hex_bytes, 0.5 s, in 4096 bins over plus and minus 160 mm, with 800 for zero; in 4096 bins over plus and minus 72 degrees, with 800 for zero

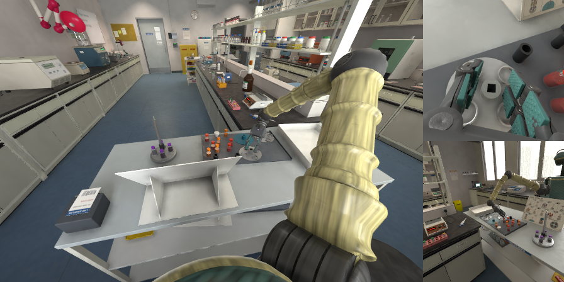R 242 556 679, -40 72 -57, -82 -1 57, 44. Base. Head -37 36. Camera 607, 0 59 81, 100 1 0

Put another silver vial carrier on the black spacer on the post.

82880B8078047FF804DE0800800800800800
